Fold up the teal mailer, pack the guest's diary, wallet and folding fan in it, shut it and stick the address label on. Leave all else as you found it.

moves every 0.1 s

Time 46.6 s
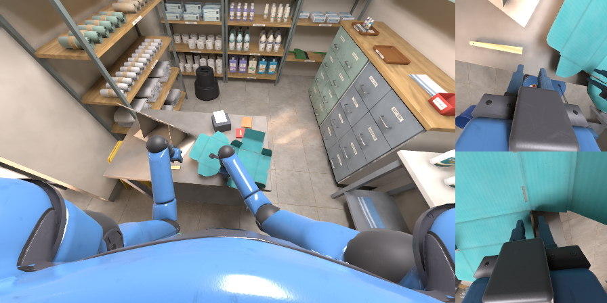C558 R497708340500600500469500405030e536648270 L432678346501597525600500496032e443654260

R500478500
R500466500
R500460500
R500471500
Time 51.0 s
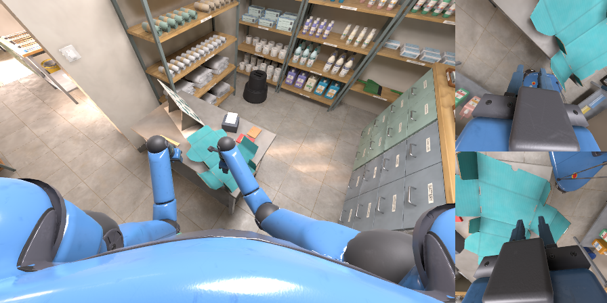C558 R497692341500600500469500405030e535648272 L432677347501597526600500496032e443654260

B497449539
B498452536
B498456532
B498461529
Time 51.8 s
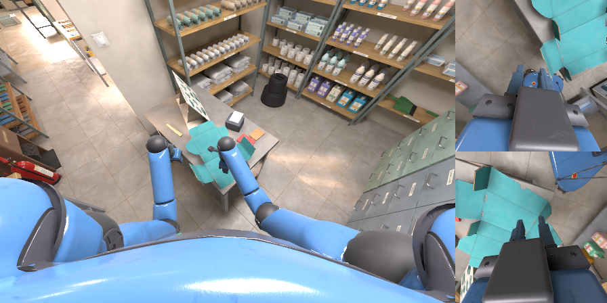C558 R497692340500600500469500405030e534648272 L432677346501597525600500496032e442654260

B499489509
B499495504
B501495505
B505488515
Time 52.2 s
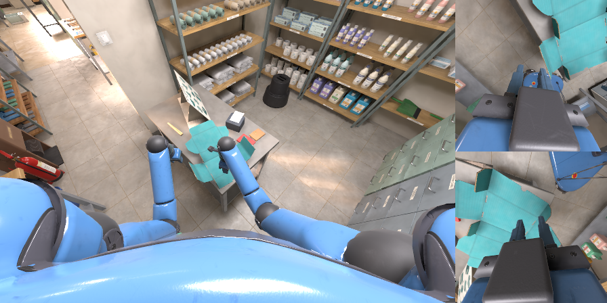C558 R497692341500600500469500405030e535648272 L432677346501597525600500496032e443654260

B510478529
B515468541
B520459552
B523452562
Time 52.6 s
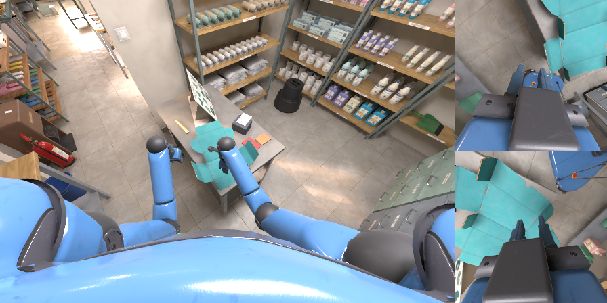C558 R497692341501600500469501405030e536648272 L432678347502597526600499496032e444654261

B526448568
B528445572
B528444574
B527446573
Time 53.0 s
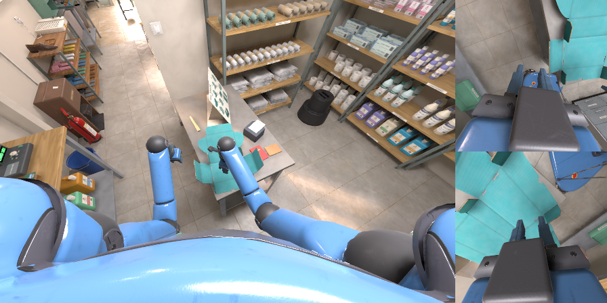C558 R497692341500600500469500405030e537648274 L432677347501597526600500496032e445654260

B526449568
B523454561
B519460552
B515469541
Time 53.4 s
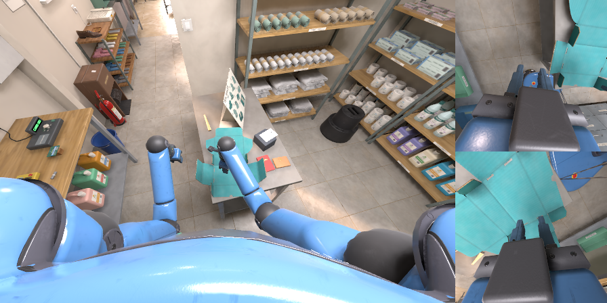C558 R496692340500600500469500405030e535648273 L432677346501597525600500496032e443654260

B510479528
B504489514
hold
L497500498500500500500
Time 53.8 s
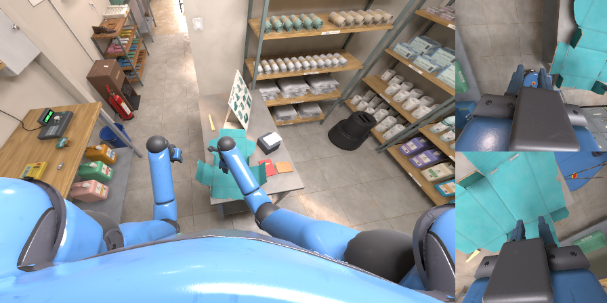C558 R497692340500600500469500405030e535648271 L432678346501597525600500496032e442654259

hold
hold
hold
hold
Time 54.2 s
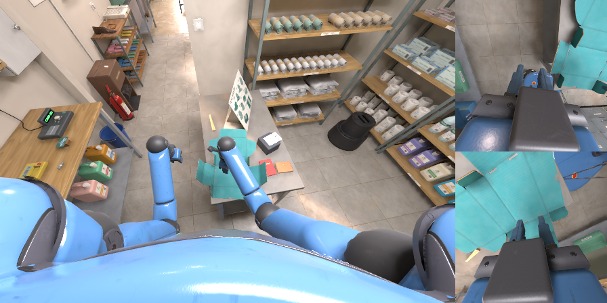C558 R497692340500600500469500405030e535648272 L432678346501597525600500496032e443654260

hold
hold
R501500498500498500514 L501501498500500500512
R509505493500485500500 L512510492498500499500
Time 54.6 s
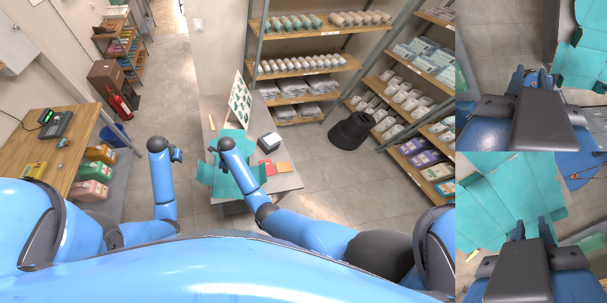C558 R497692340500600500469500405030e535648271 L432678346501597525600500496032e443654260

R518511489500472501500 L524519486496500499500
R522513487500466502500 L530523483495500499500
R523513485500465502500 L530523482495500499500
R522513485500466501500 L529523481495500499500
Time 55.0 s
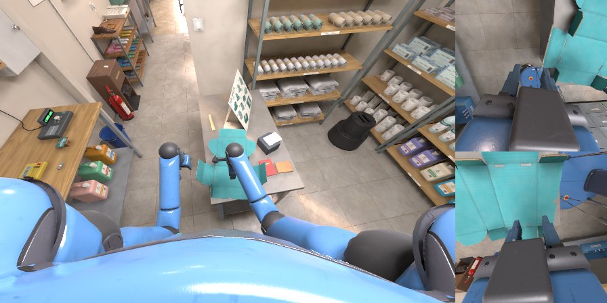C558 R506698335498600500517500402044e541651264 L444687339502598518600498496044e445655253

R521514486501466501500 L529524482495500498500
R520514486501465501500 L529524483495500498500
R521513486501465501500 L528523483495500499500
R521513486501465501500 L529523483495500499500
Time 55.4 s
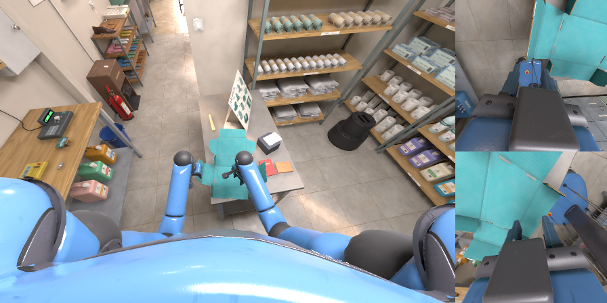C558 R514703329497600500559502420044e547654255 L455697333504599512600497496044e446655248

R522514486502466501500 L529523482495500498500
R522513486502466501500 L529523482495500498500
R522513485502465501500 L529523482495500498500
R521513485502465501500 L526521484496500498500
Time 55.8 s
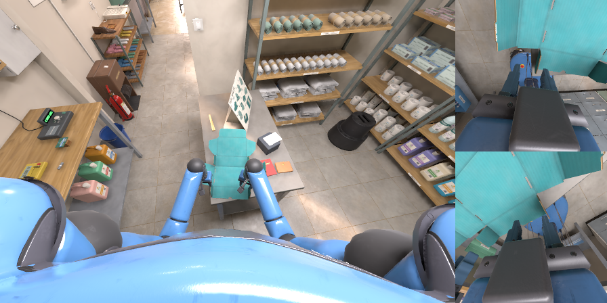C558 R525709322494600500594506467044e551655246 L469708324506600503600494497044e445655245

R519512487502468501500 L521517487497500499500
R512507492501481501500 L512509493498500499500
R504503498501493500500 L504503498
hold
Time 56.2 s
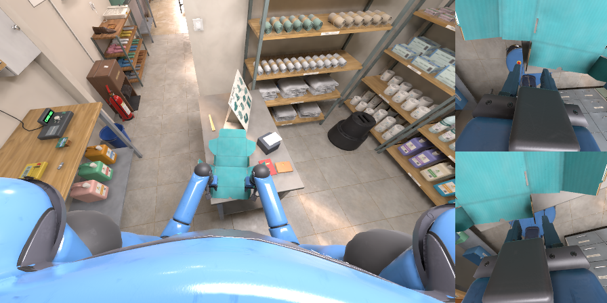C558 R530713319493600501600507497044e553655241 L475713320507600500600493497044e445655245

hold
hold
hold
L500499499
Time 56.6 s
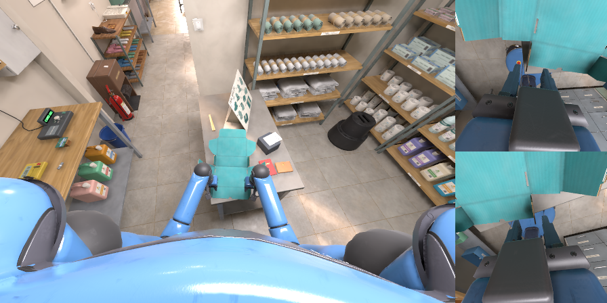C558 R530713319493600501600507497044e553655240 L475713320507600500600493497044e445655245

hold
hold
hold
R499503500500501500500 L498504501500501500500
R498509499 L498509502
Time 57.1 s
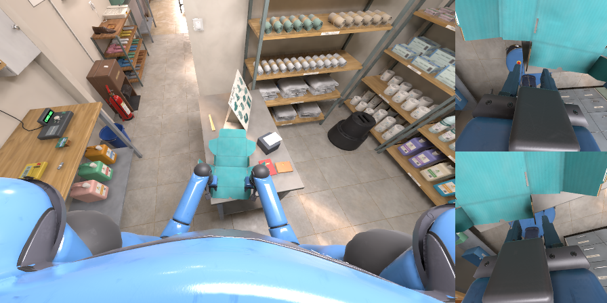C558 R530713319493600501600507496044e553655240 L475714320507600500600493496044e445655245

R498517499500501502500 L501516501500501498500
R498523500500500503500 L502521501502500497476
R498526500500500501500 L501520502511499499500
R498527500500500498500 L499515503521499502500
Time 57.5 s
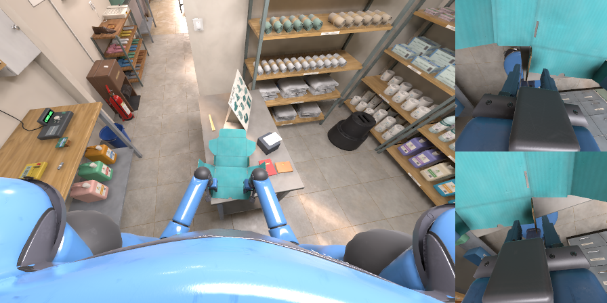C558 R529721318491600500599509496044e553655241 L475721321510599503599490496044e444655242

R499527499500500497500 L498511502527499503500
R499525499500500497500 L498509502528498503500
R499515500 L498508502528498503500
L498507503526499503480
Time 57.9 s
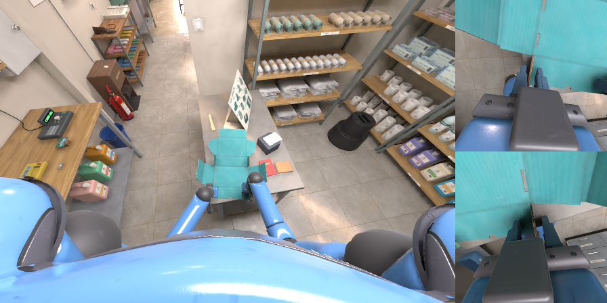C558 R529733319495600500600505496044e552655244 L474726323503589545600498496020e436653229

L500504501516500502500
L501501500506501500500
hold
hold
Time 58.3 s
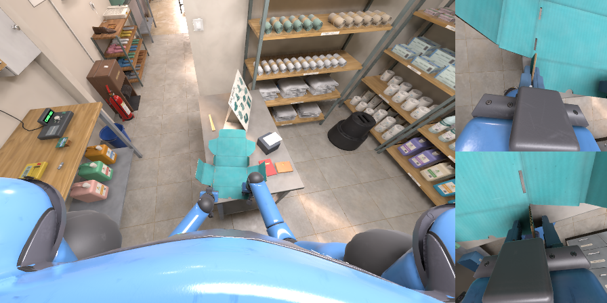C558 R529733319495600500600505496044e552655244 L474727323503582557600500495006e432652226

hold
R500497500
R500478500
R500458500 L500502501499499500500
R500449500 L500501503492499501500
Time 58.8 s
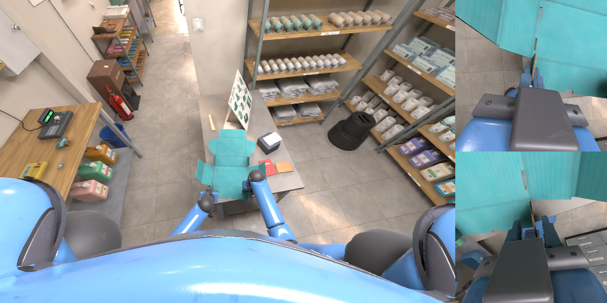C558 R529724318495600500600505496044e552655242 L475727323503583556600500496006e432652226

R499452501501498499484 L501499505483499501500
R498473500505486494500 L502497507474500501500
R496496498509474489500 L501496509467500501500
R494506498511469487500 L501497511465500501500
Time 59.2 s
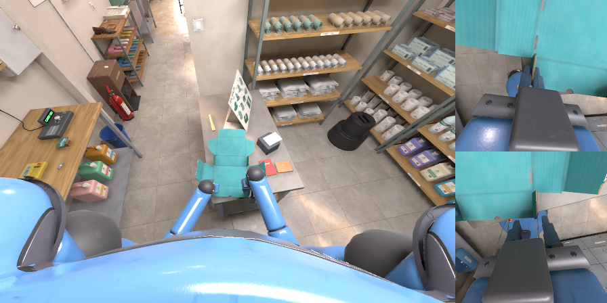C558 R528711318502600508599496516037e553655239 L475725326501597526600500496007e442655239

R493507500512467487500 L501498511466500502500
R493506499512467486500 L500500510467500502500
R492506499512468487500 L500501510471500501500
R492506499512468487500 L500502506483500501500
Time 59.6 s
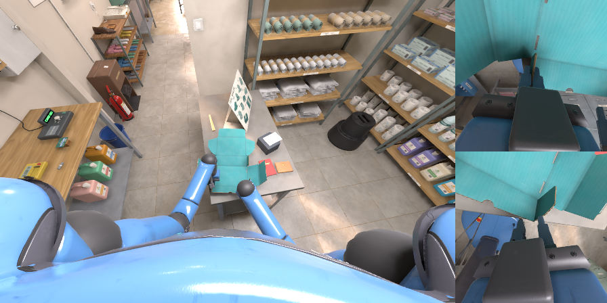C558 R524714317513594530576471558028e558655232 L475723330499598479600500496007e452653268

R492505499512468487500
R490504498512468487500 L500504499499500500500
R490505497513468487500
R490505497512467487500
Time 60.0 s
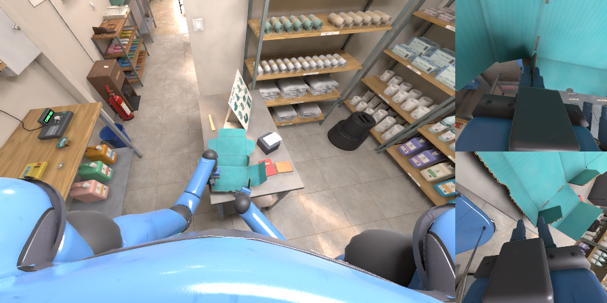C558 R521716317512585551539449577028e565653226 L475723331499597475600500496006e453652271

R490505498511470488500
R493503499507482493500
R498501500502494498500
hold
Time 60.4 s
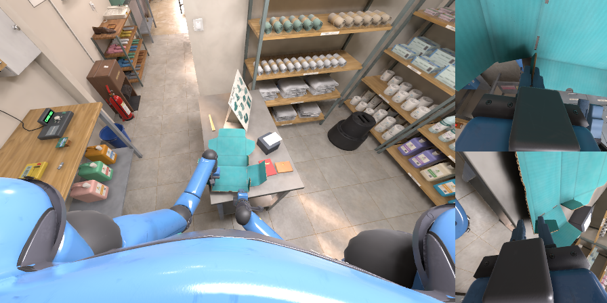C558 R518717315503577564503436576028e570652223 L475723331499597475600500496006e453652271

hold
R501513511500499500500
R501524522500498500500
R501525524
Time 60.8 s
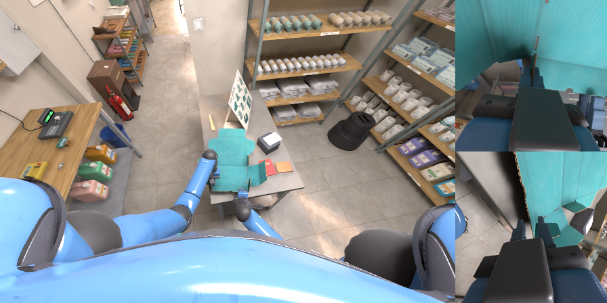C558 R518722320502577564502436576028e566653225 L475723331499597475600500496006e453652271

R501522520500499500472
R500513511
R500504503
R500500501
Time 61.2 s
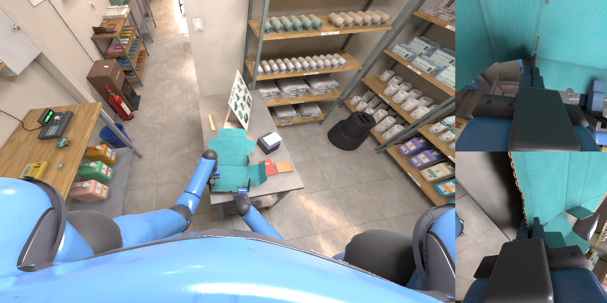C558 R518729325502576564501436576009e562654228 L475723331499597475600500496006e453652271

hold
hold
L499504498500500500520
hold
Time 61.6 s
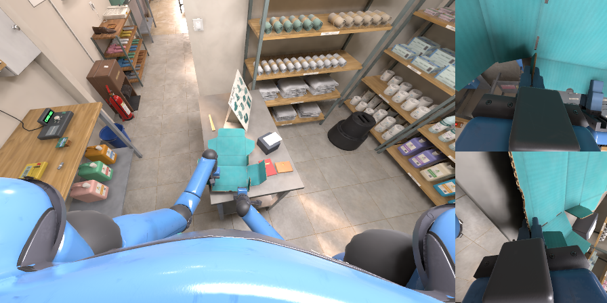C558 R518728325502576565501435576007e562654228 L475723331499597474600500496009e453652271

hold
hold
L501497500501500500500
L501485500507499500500
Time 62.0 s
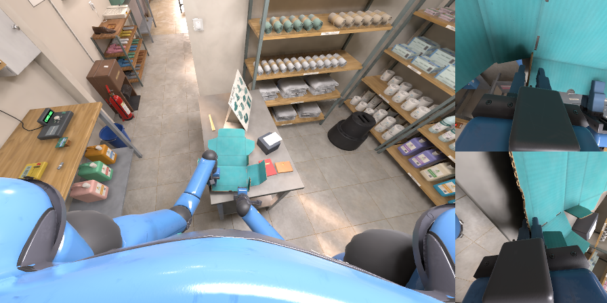C558 R518728325501576565502435576007e562654227 L475723330499597474600500496026e453652270

R500501500497501500500 L500473500514498499500
R501500502489501500500 L500465501520499499500
R501499503481501500500 L500464505522502500540
R500499504477500500500 L500478515514514500540
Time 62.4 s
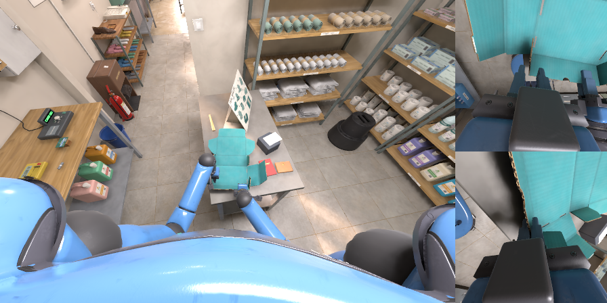C558 R518728326501584554502446584007e559655231 L475710332500600501600500496026e449655256

R500499505476500500500 L500494526505527500540
R500500507475500500500 L500503533500533502540
R500501507475500500500 L501504533500535502540
R500503506476500500500 L500503532500535502538
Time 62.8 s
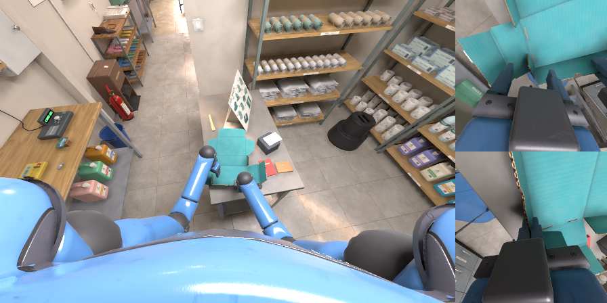C558 R518726328500598521503479598007e551655244 L475709344500600505588502452071e451653264

R500504505478500500500 L500502530500534502500
R500507503485500499500 L501502530500534502500
R500510501493500499500 L500503531500534502500
R500511499497500499500 L500503531501534502500
